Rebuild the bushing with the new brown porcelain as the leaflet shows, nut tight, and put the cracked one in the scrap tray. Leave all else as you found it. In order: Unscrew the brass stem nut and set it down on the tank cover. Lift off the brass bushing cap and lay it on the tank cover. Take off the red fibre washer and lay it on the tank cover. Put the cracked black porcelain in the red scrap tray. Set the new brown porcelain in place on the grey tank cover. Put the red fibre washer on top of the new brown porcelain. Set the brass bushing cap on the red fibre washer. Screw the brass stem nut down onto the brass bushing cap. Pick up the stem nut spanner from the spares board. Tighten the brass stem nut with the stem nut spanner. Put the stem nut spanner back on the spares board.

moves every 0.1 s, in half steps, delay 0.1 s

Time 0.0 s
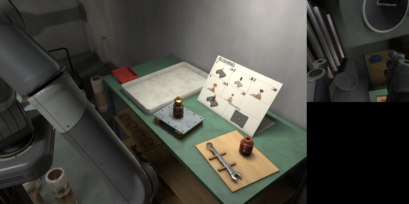C535 R486676326500600500471500596152t500408676i530590678m500590678r470590678e432527346

hold
B504500502
B513500506
B526500511
B539501516
B549501520
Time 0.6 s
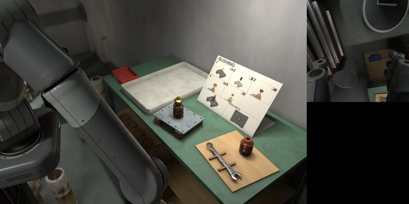C535 R495676331500600500469500595152t500408676i530590678m500590678r470590678e438527349

B555501522
B559501524
R501500502 B561501526
B559501525
B554501523
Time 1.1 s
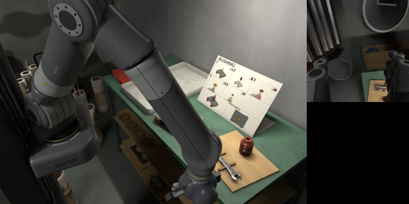C535 R526676351500600500462500592152t500408676i530590678m500590678r470590678e469527365

B547501520
B537501516
B524501510
R497498497 B511500503
hold
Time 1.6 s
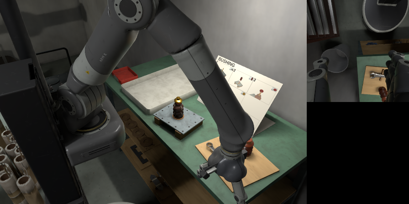C535 R550676370500600500455500589152t500408676i530590678m500590678r470590678e492527380

hold
hold
hold
Ri500502499r500501499
Ri500509496r500509496
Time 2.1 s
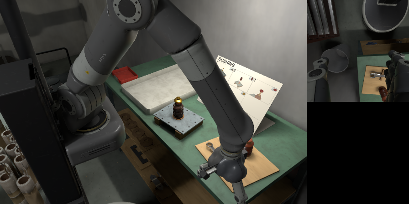C535 R550676369500600500455500589152t500408676i530590678m500590678r470590678e493527380

Ri500517491r500517491
R500500500i500522488r500526485
Ri500519488r500521487
Ri500516489r500515490
Ri500512490r500510492
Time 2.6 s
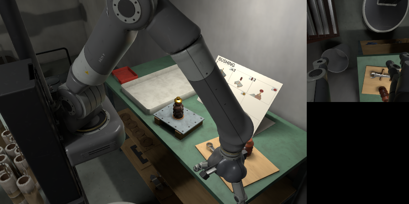C535 R550676369500600500455500589152t500407676i530615665m500590678r470617663e492527380

hold
hold
R498490516500518500500t500507500i500502499m500494500
R494480535500540500500t500512500m500488500
R490468558500560500500t500511500m500489500
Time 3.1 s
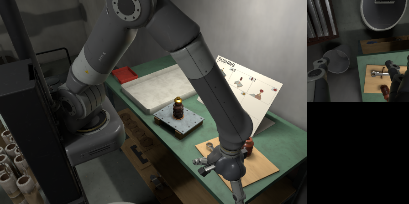C535 R549674371500600500465500594151t500411677i530625656m500586679r470622659e492526381

R488458573500578500500t500509499m500490499
R488454580500588500500t500507499m500490499
R487454581501588502500t500507500m500489500
R488458578501586502500t500507500m500488500
R487462576501584502500t500507500m500488500
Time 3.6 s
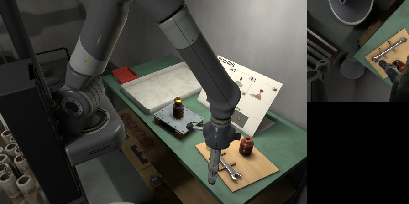C535 R546664390500600500533500595122t500424676i530625657m500569678r470622659e485518398

R487468576501580502500t500508500m500488500
R487476576500578500500t500508500m500488500
R488482578500578500500t500508499m500488499
R488490578501576502500t500509499m500488494
R488496578501576502500t500509500m500488489
